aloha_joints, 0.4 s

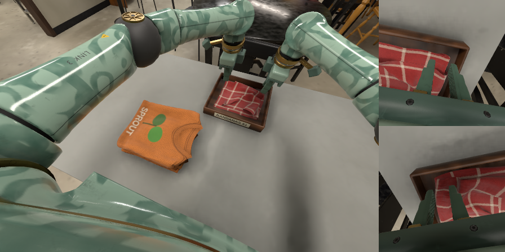R joints 93 6 -78 47 104 -101 -18, 676 -74 65, 14 5 -99, -99 3 -14, 25. L joints 100 5 -95 41 117 -91 -27, 687 76 65, 14 -6 -99, 99 -1 14, 24. Torso joints 236. Base. Camera 175 27 456, 49 21 -84, 39 -92 0
[1.744, 0.079, -1.661, 0.724, 2.038, -1.582, -0.466, 0.22, 1.627, 0.112, -1.362, 0.829, 1.821, -1.757, -0.307, 0.23, 0.236, 0.000, 0.000, 0.000]

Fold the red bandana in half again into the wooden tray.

[1.804, 0.171, -1.660, 0.880, 2.180, -1.727, -0.351, 0.26, 1.663, 0.239, -1.353, 1.010, 2.000, -1.930, -0.172, 0.27, 0.237, 0.000, 0.000, 0.000]
